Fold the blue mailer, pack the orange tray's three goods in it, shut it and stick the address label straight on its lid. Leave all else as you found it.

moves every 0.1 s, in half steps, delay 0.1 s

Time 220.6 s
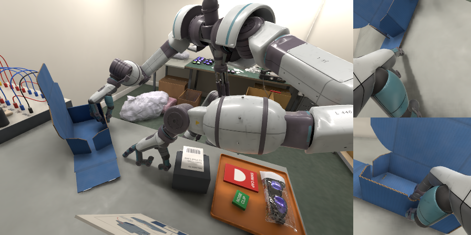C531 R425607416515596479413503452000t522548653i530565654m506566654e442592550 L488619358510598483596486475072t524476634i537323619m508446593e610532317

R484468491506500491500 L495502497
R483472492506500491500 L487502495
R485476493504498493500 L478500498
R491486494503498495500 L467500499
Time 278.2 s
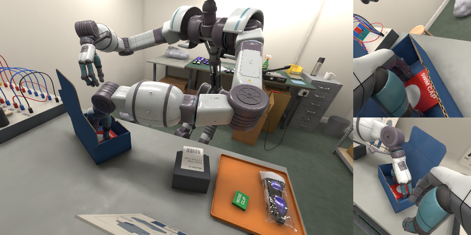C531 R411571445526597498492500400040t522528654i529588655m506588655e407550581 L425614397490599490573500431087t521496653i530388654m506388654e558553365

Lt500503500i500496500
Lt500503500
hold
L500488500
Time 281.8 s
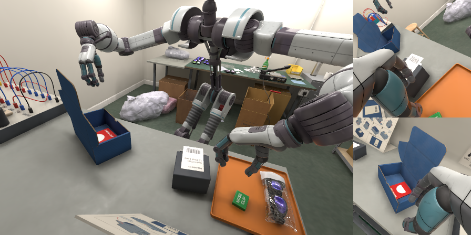C531 R411571446526597498492500400040t522528654i529588655m506588655e407550581 L558590336499600500583501444053t522478653i530405655m506405654e666509380

L532570462
L513574486498498498500
L502550498
L500518500
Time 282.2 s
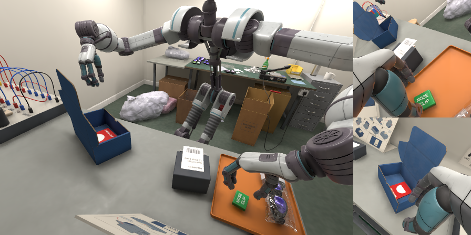C531 R411571445526597498492500400040t522528654i529588655m506588655e407550581 L562604331500600501583501445053t522478653i530405655m506405654e663512379

hold
hold
L504522501500502500500
L506542501
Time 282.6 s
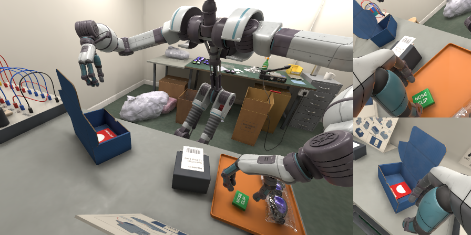C531 R411571446526597498492500400040t522528654i529588655m506588655e407550581 L563606331500600500583500445053t522478653i530405655m506405654e663512379

L504544503
L502534502
L502528502
L500524500
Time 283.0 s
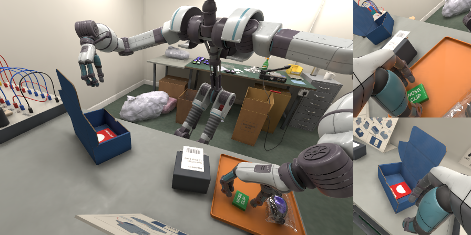C531 R411571445526597498492500400040t522528654i529588655m506588655e407550581 L563614332500600500583501444053t522478653i530405655m506405654e662515378

L500514500
L500506500
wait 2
Lt500496500i500503500m500503500
Lt500493500i500507500m500507500
Lt500489500i500510500m500510500
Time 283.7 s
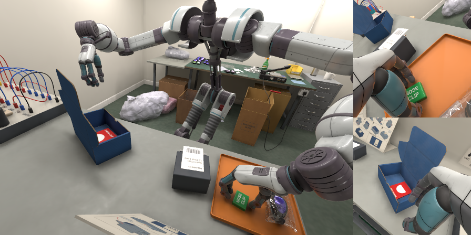C531 R411571446526597498492500400040t522528654i529588655m506588655e407550581 L563615332500600500583500444052t522478653i530405655m506405654e661515377

Lt500488500i500512500m500511500
Lt500497499i500502500m500501500
Lt500492498i500502499m500500499
Lt501486496i500505498m500501498
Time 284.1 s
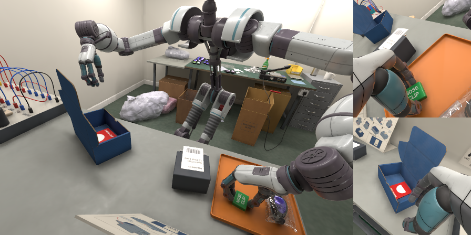C531 R411571446526597498492500400040t522528654i529588655m506588655e407550581 L563615331500600500583500444039t522473654i530414655m506413655e661515377

Lt501486497m500503498
L500492500t501486498i500508499m500506499
L500474500t501487498
L500448500
